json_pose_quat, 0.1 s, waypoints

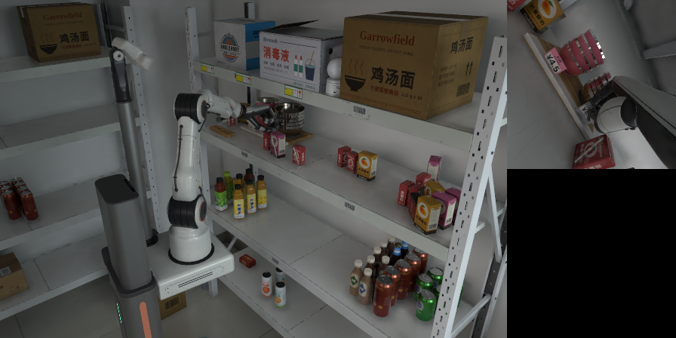R 655 375 56, 50 -27 -82, 83 40 38, 0, tips 26 78 168, 31 96 180, 5 93 177, -14 57 94, -31 55 84. Camera -386 -1224 768, 46 78 -43, 85 -52 -3
{"arm": {"position": [0.655, 0.375, 0.056], "rotation": [0.295, 0.546, 0.783, 0.035], "gripper": 0.000, "thumb": [0.026, 0.078, 0.168], "index": [0.031, 0.096, 0.180], "middle": [0.005, 0.093, 0.177], "ring": [-0.014, 0.057, 0.094], "little": [-0.031, 0.055, 0.084]}}

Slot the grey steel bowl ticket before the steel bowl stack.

{"arm": {"position": [0.657, 0.378, 0.055], "rotation": [0.297, 0.546, 0.782, 0.037], "gripper": 0.001, "thumb": [0.025, 0.081, 0.167], "index": [0.031, 0.092, 0.180], "middle": [0.006, 0.092, 0.177], "ring": [-0.014, 0.057, 0.093], "little": [-0.030, 0.056, 0.084]}}
